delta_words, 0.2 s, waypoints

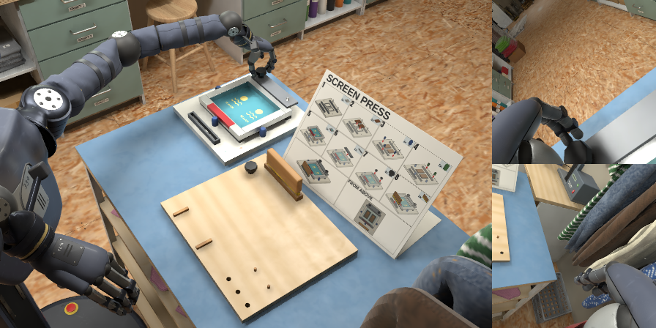R -236 734 425, 0 100 0, 99 0 -15, 96, tips 15 -12 123, 21 106 124, 4 106 125, -13 107 122, -28 104 102. L 51 986 1353, 0 100 0, -84 0 -54, 38, tips 17 -20 124, 24 -73 125, 6 -74 125, -10 -41 58, -22 -41 52. Base. Camera 1933, 0 72 69, 100 0 0

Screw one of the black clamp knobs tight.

R right 0t500500500 L right 1 ccw 22 open 2t499501500i500498500m500499500r500501503l501501504 B500500500
